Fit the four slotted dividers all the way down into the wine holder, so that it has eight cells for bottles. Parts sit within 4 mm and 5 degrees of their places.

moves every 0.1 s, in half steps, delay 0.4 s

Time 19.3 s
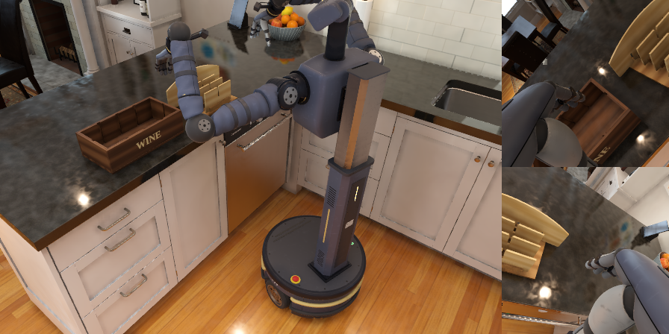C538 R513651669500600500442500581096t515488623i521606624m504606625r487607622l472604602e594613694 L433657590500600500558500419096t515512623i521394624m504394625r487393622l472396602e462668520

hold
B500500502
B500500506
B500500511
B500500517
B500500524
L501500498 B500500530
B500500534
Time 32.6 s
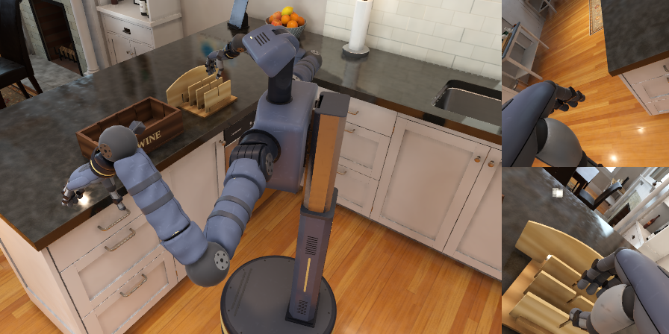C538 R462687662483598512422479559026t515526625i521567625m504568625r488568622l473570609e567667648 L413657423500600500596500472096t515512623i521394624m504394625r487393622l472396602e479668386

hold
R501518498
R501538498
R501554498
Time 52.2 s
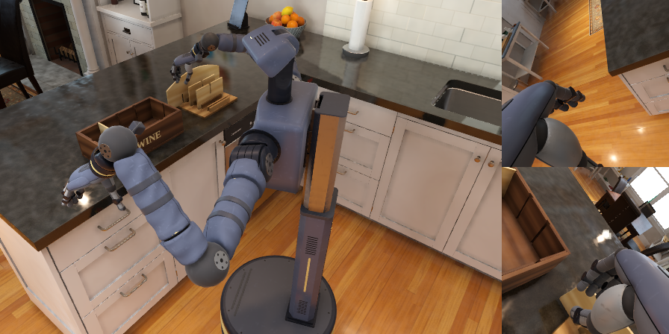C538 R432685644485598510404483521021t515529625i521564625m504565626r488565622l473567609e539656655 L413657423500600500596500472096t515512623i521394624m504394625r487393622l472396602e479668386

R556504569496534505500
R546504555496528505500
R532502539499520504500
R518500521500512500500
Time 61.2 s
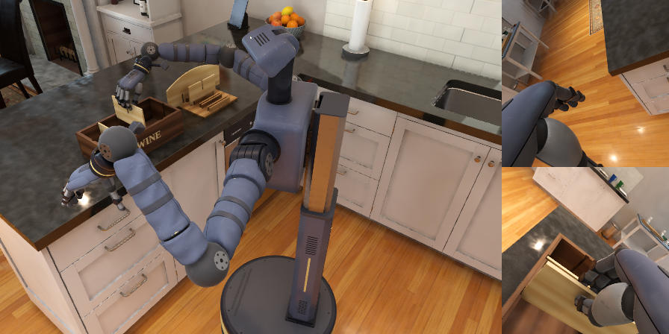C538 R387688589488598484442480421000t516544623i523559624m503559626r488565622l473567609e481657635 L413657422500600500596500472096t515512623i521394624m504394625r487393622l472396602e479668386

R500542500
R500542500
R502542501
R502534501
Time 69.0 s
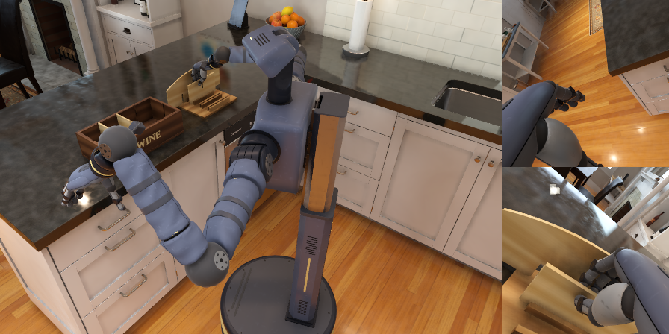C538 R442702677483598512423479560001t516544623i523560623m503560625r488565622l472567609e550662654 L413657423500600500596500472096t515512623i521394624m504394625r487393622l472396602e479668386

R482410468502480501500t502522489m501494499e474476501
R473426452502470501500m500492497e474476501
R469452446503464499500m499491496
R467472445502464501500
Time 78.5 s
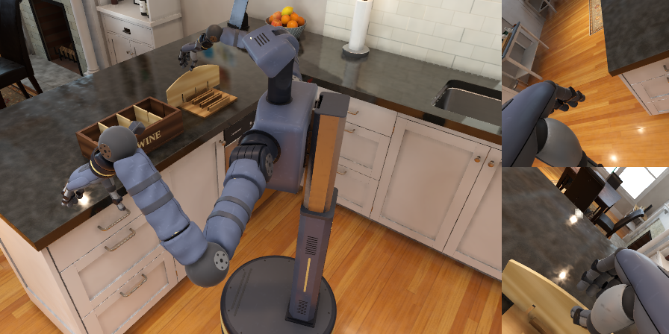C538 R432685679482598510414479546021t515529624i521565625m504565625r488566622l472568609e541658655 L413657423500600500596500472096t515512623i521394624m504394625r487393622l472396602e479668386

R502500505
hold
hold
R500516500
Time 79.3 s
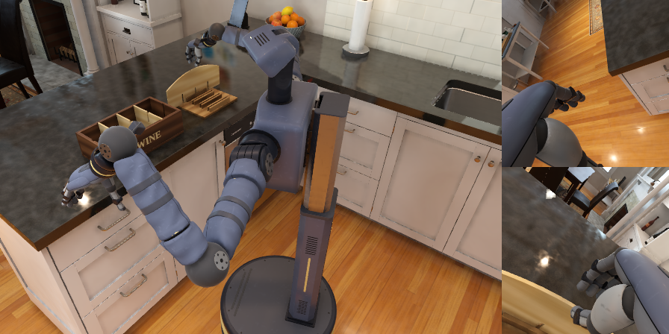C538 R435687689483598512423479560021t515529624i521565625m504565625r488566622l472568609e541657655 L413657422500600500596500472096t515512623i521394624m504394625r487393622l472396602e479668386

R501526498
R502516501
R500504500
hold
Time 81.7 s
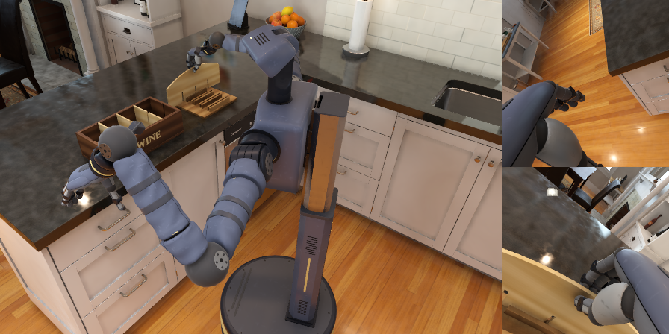C538 R435691689483598512423479560001t516544623i521559624m504559626r488566622l472568609e542658655 L413657423500600500596500472096t515512623i521394624m504394625r487393622l472396602e479668386

R458438423
R453460413
R451476408
R450488403e447472489
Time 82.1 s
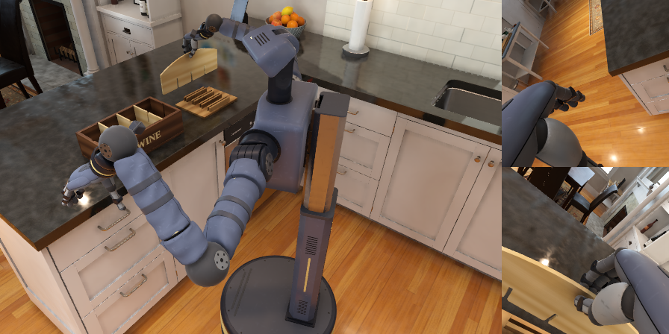C538 R431671681483598512423479560001t516544623i521560624m505559626r488566622l472568609e535652655 L413657423500600500596500472096t515512623i521394624m504394625r487393622l472396602e479668386

R448494402503500499500e442468485
R448496402e438468482
R448498402
R449496405
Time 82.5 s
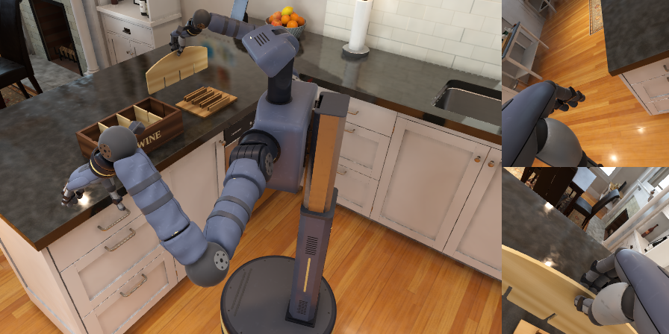C538 R420665661484598513423480560001t516544623i521559623m505559626r488566622l472568609e524647653 L413657423500600500596500472096t515512623i521394624m504394625r487393622l472396602e479668386

R449496405
R448496402
R448496402e426474456
R448496402e427474450
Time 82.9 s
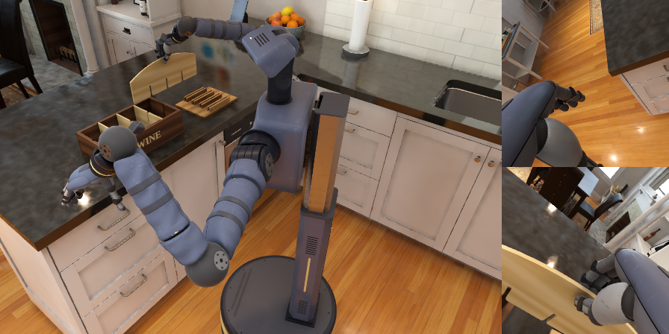C538 R409664639484598514423479560001t516544623i521559623m505559626r488566622l472568609e509640648 L413657423500600500596500472096t515512623i521394624m504394625r487393622l472396602e479668386

R450494403e427476444
R450496403503500499500e429480438
R449498405e431484432
R452502410e437490433
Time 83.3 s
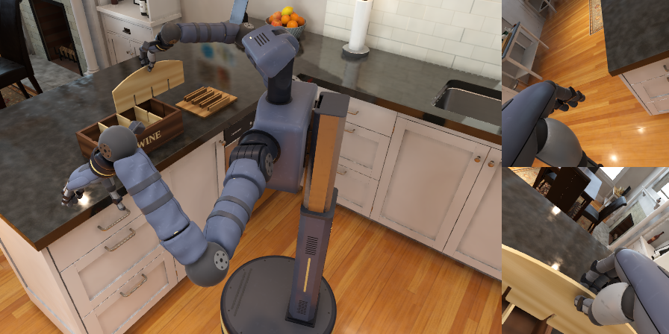C538 R397664618485598514423479560001t516544623i521559623m505559626r488566622l472568609e493635639 L413657423500600500596500472096t515512623i521394624m504394625r487393622l472396602e479668386

R463508427e451498446
R475514451e467502462
R489510477
hold
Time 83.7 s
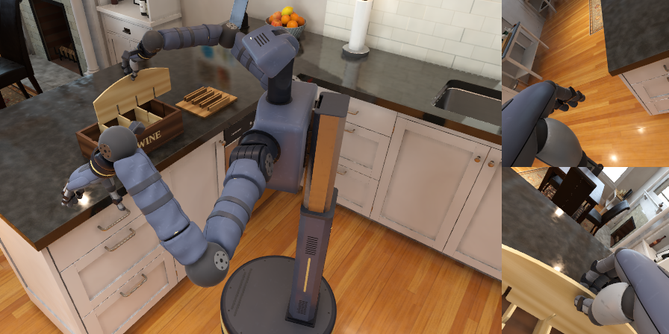C538 R386664597485598515422479560001t516544623i521559623m505559626r488566622l472568609e477632624 L413657422500600500596500472096t515512623i521394624m504394625r487393622l472396602e479668386

hold
hold
R500500500
R501504498498498499500
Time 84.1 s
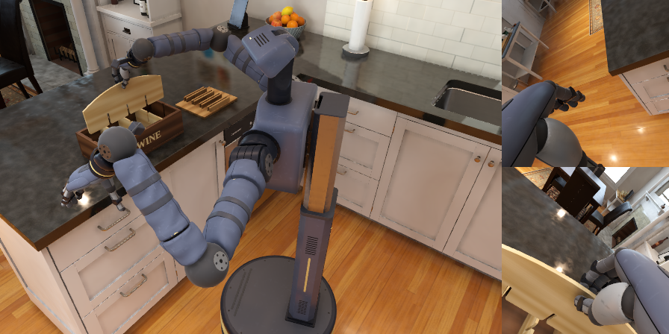C538 R383666590485598515422479560001t516544623i521559623m505559626r488566622l472568609e473632619 L413657422500600500596500472096t515512623i521394624m504394625r487393622l472396602e479668386

R501508498497496497500
R500508500497496497500
R500508500497496497500
R501510498497496497500
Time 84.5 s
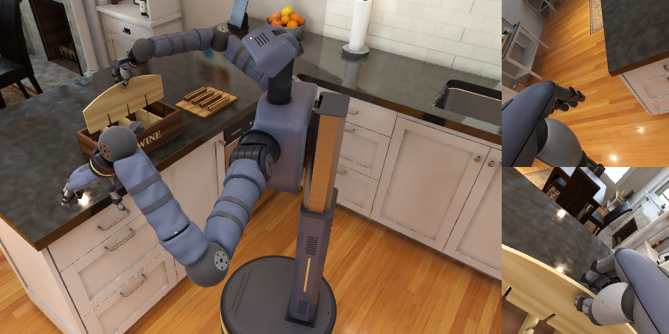C538 R383667590485598514422480559001t516544623i521559623m505559626r488566622l472568609e473633619 L413657422500600500596500472096t515512623i521394624m504394625r487393622l472396602e479668386

R501510496497498497500
R503510499
R502510501
R500510500
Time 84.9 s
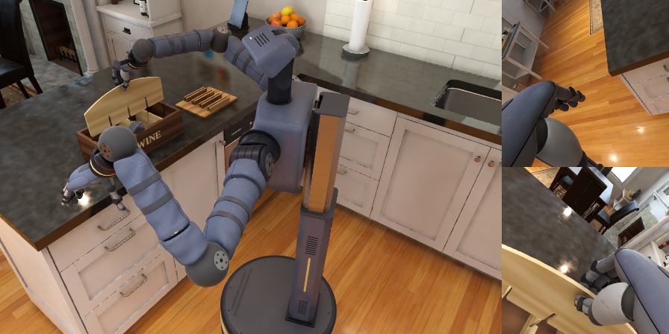C538 R383669590488599511420483557001t516544623i521559623m505559626r488566622l472568609e473634620 L413657423500600500596500472096t515512623i521394624m504394625r487393622l472396602e479668386

R500508500
R502508501497498503500
R502510501494498504500
R504510501
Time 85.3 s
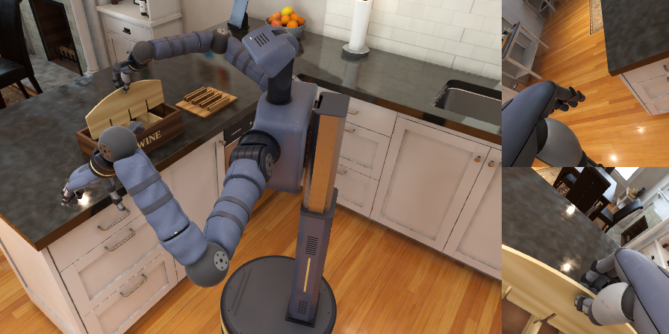C538 R383672590489599511419485557001t516544623i521559623m505559626r488566622l472568609e473635620 L413657423500600500596500472096t515512623i521394624m504394625r487393622l472396602e479668386

R502510501
R502510501
R502508501
R501504503
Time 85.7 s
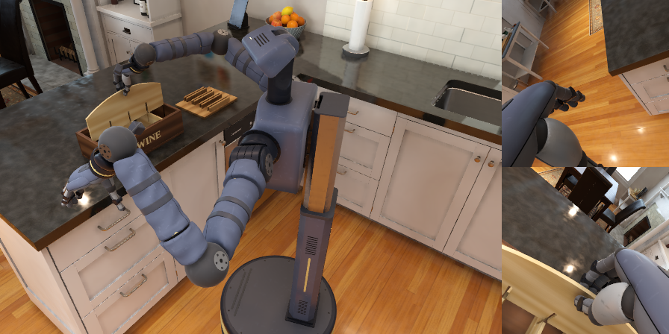C538 R383674590487599508419484557001t516544623i521559623m505559626r488566622l472568609e473637622 L413657423500600500596500472096t515512623i521394624m504394625r487393622l472396602e479668386

hold
hold
hold
R501514498
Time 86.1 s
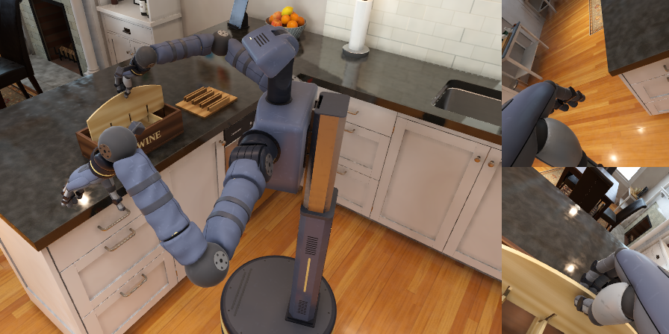C538 R383676590487599508419485557001t516544623i521559623m505559626r488566622l472568609e474638623 L413657422500600500596500472096t515512623i521394624m504394625r487393622l472396602e479668386

R501532498499502502500
R500542500e497514503
R500544500e499512504
R502542501
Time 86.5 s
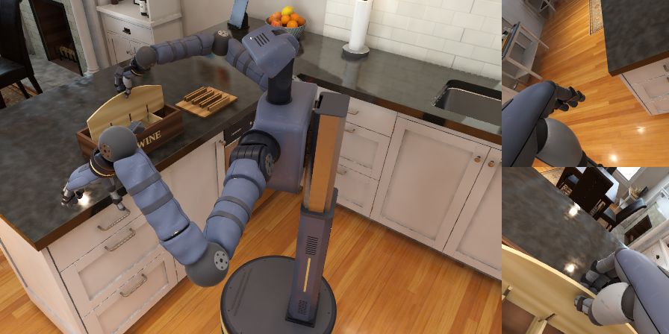C538 R383677590486599508419484557001t516544623i521559623m505559626r488566622l472568609e473639623 L413657422500600500596500472096t515512623i521394624m504394625r487393622l472396602e479668386

R503542499
R500542500
R500540500
R500532500
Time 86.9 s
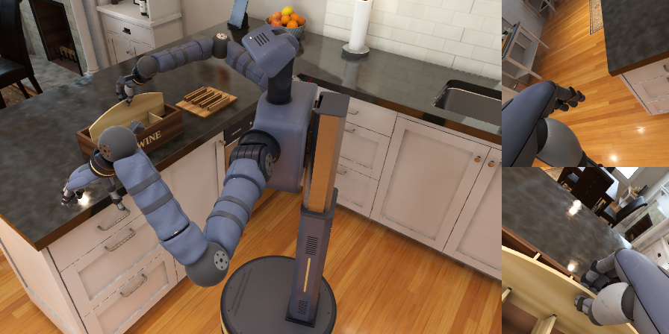C538 R383687590486599508420484557001t516544623i521559623m505559626r488566622l472568609e473642624 L413657423500600500596500472096t515512623i521394624m504394625r487393622l472396602e479668386

R503522499
R503510499
hold
hold
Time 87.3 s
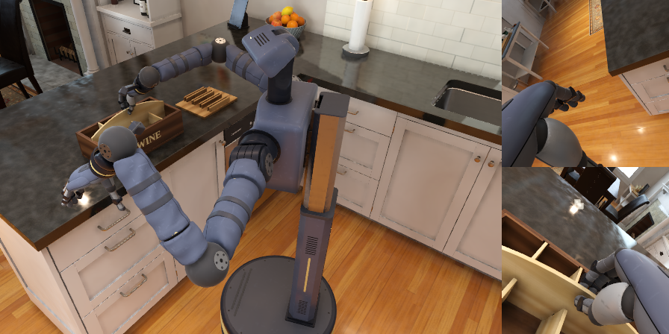C538 R383696590486599508420484558001t516544623i521559623m505559626r488566622l472568609e472647625 L413657423500600500596500472096t515512623i521394624m504394625r487393622l472396602e479668386

R500500500t499505498i499492497m500498500
Rt500502499i500497499m500499500
Rt500499500i500501500m500501500r500501500l500501500
Rt500499499i500503500m500502499r500503500l500503500
Rt500498499i500504500m500503499r500504500l500504500
Rt500497500i500504500m500504500r500505500l500505500
Rt500483501i500513501m500511500r500511500l500511500
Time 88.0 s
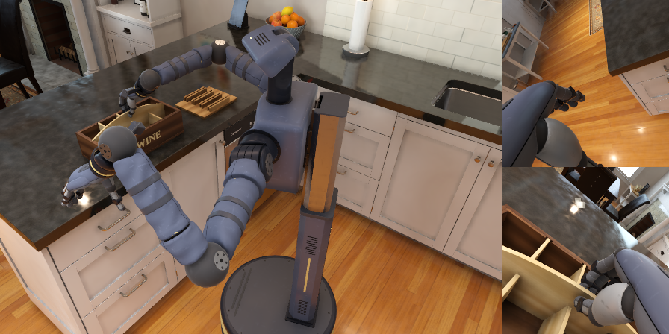C538 R383697590486599508420484558003t516542624i521560624m504560626r488566622l472568609e472647625 L413657422500600500596500472096t515512623i521394624m504394625r487393622l472396602e479668386

Rt499476502i500521502m500516500r500513500l501514500
Rt499479501i500516502m500514500r500511500l501509500
Ri500507500r500504500
Rt500495500i500498500r500498500l500498500
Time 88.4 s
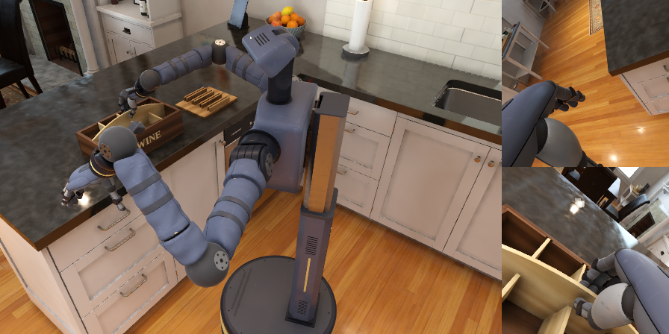C538 R383697590486599508420484558015t516536624i521567624m504566626r487573622l472575609e472647625 L413657422500600500596500472096t515512623i521394624m504394625r487393622l472396602e479668386

Ri500497500
hold
hold
R500494500
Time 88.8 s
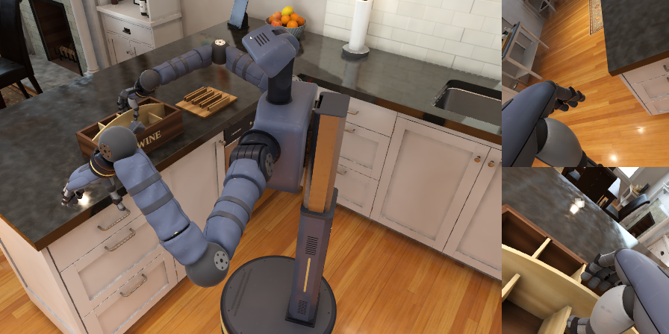C538 R383697590486599508420484558050t515515625i521581625m504579625r487582622l473584609e472647625 L413657422500600500596500472096t515512623i521394624m504394625r487393622l472396602e479668386

R500472500
R502448501e507470498
R508424503e511458498
R514410507e518460504
R536414519e533462520
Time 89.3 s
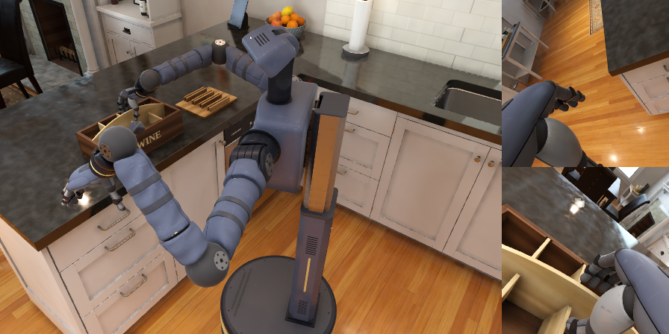C538 R383696590486599508420484558050t515514625i521579626m504579625r488580622l473582609e472646625 L413657423500600500596500472096t515512623i521394624m504394625r487393622l472396602e479668386

R556426533
R572442541
R576452542
R562464535
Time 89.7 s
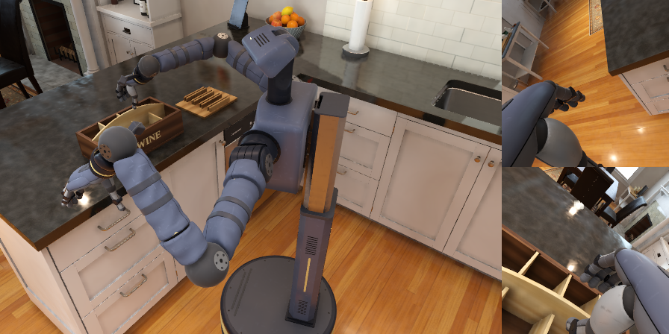C538 R386679591486599508420484558050t515514625i521579626m504579625r488580622l473582609e476638626 L413657422500600500596500472096t515512623i521394624m504394625r487393622l472396602e479668386

R542476524
R521488512
hold
R500500500
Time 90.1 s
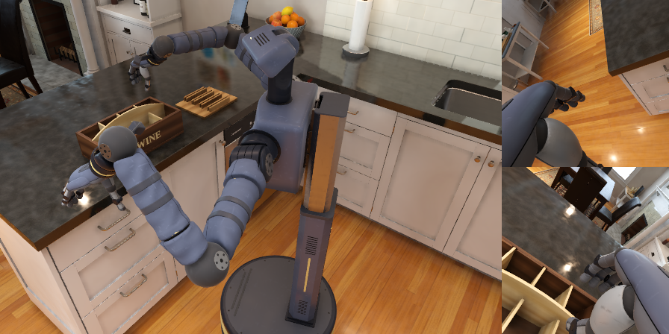C538 R401667600485599508420484558050t515514625i521579626m504579625r488580622l473582609e489634636 L413657423500600500596500472096t515512623i521394624m504394625r487393622l472396602e479668386

hold
hold
hold
hold
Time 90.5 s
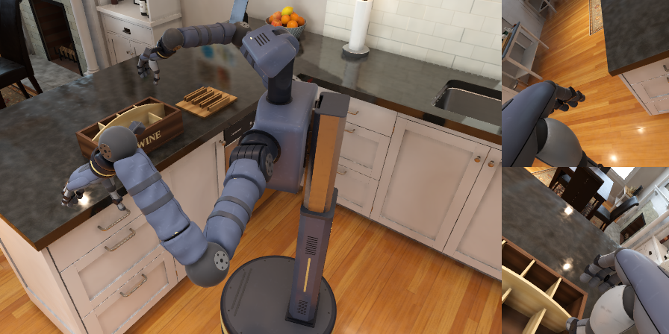C538 R405664602486599508420484558050t515514625i521579626m504579625r488580622l473582609e492634638 L413657422500600500596500472096t515512623i521394624m504394625r487393622l472396602e479668386

hold
hold
hold
hold
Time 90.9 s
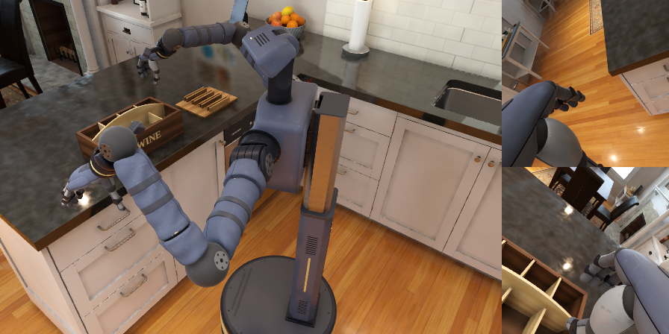C538 R405664602486599508420484558050t515514625i521579626m504579625r488580622l473582609e492634637 L413657423500600500596500472096t515512623i521394624m504394625r487393622l472396602e479668386

hold
hold
hold
hold
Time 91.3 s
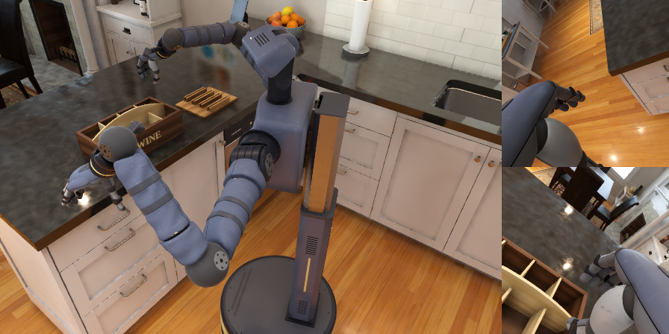C538 R405664602486599508420484558050t515514625i521579626m504579625r488580622l473582609e492634637 L413657422500600500596500472096t515512623i521394624m504394625r487393622l472396602e479668386

done
